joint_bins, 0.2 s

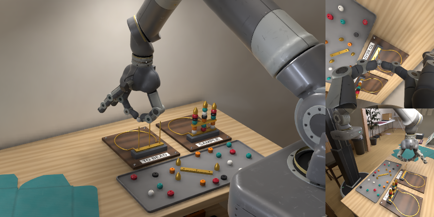R joints -4 53 -20 78 7 57 -55, 722 -85 140, 5 1 -100, 95 31 5, 8, tips 0 -18 158, 30 116 164, 0 13 160, -30 116 164. Torso joints 845. Camera -307 724 782, 68 -60 -42, -65 -76 3

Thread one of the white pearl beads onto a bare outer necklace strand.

129 131 129 127 129 126 128 0 128 129 128 128 124 131 128 126 127 128 124 131 128
